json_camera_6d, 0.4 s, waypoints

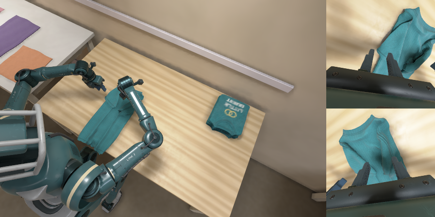R -205 -63 1089, -11 28 95, 72 68 -12, 55. L -379 -121 1132, 19 43 88, 94 18 -29, 32. Base. Camera 1844, 3 -46 -89
{"right": {"position": [-0.205, -0.063, 1.089], "rotation": [0.681, -0.677, 0.280, 0.724, 0.680, -0.117], "gripper": 0.055}, "left": {"position": [-0.379, -0.121, 1.132], "rotation": [0.288, -0.885, 0.367, 0.938, 0.184, -0.294], "gripper": 0.032}, "base": [0.000, 0.000, 0.000]}

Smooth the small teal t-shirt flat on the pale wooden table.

{"right": {"position": [-0.207, -0.063, 1.089], "rotation": [0.649, -0.705, 0.286, 0.753, 0.650, -0.105], "gripper": 0.055}, "left": {"position": [-0.382, -0.120, 1.132], "rotation": [0.322, -0.877, 0.356, 0.927, 0.216, -0.305], "gripper": 0.032}, "base": [0.000, 0.000, 0.000]}
